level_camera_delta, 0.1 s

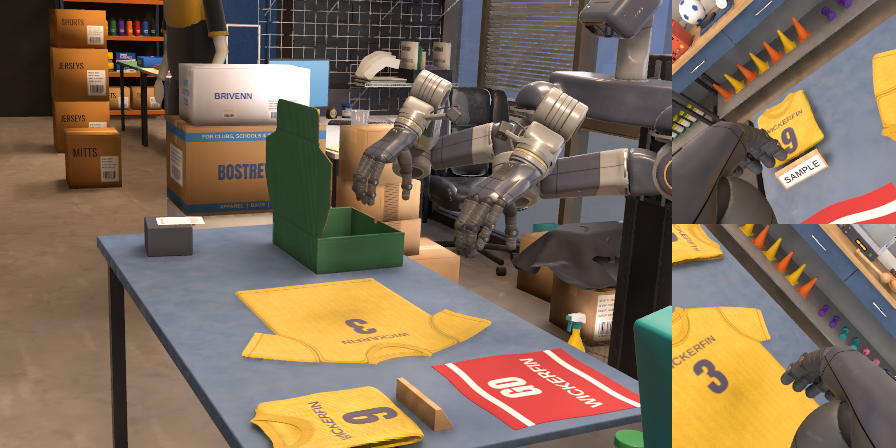R 115 348 1703, -1 100 0, -80 -1 -61, 81, tips 15 -1 124, 21 94 126, 4 95 125, -12 96 122, -28 96 106. L 252 347 1337, 0 100 0, 88 0 48, 82, tips 15 2 124, 21 -94 126, 4 -95 125, -12 -96 122, -28 -96 106. Base. Camera 1385, 1 23 97, 100 -3 0

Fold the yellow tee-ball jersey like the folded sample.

R471512500501507501480t500512500i500489500m500488500r500488500l501492503 L473509513500502500480t500488500i500511500m500512500r500512500l501508503 B500500500
